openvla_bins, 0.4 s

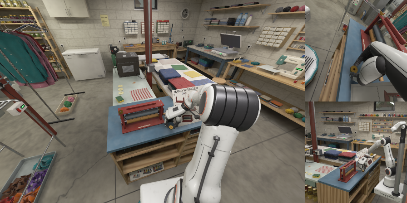R 142 194 788, 0 80 61, -100 -3 3, 12, tips 22 43 176, 22 88 178, 9 64 89, -14 60 80, -31 59 72. Base. Camera 676, 0 -78 -62

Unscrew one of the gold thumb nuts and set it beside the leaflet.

128 132 132 128 128 128 0 128 123 129 127 134 130 128 128 128 128 128 128 128 128 128 128 128 128
